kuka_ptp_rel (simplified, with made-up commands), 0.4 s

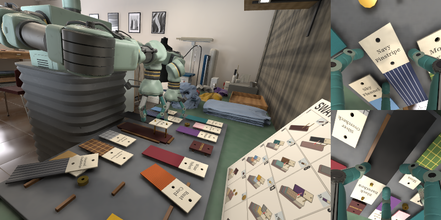R joints 83 9 -89 108 -135 115 150, 395 27 91, 0 -4 -100, -1 100 -4, 59, tips 0 -40 147, 31 19 146, -31 19 146. L joints 75 48 -91 120 -136 102 -49, 412 217 29, 0 0 -100, 0 -100 0, 92, tips 0 54 146, 47 -27 147, -47 -27 146. Torso joints 346. Base. Camera 693 -482 330, -39 86 -34, 90 44 8

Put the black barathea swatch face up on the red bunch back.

R: PTP_REL {A1 -0.50, A2 -0.17, A3 -0.30, A4 -0.05, A5 -0.43, A6 -0.29, A7 0.29}
R: GRIP(44.5)
L: GRIP(92.6)
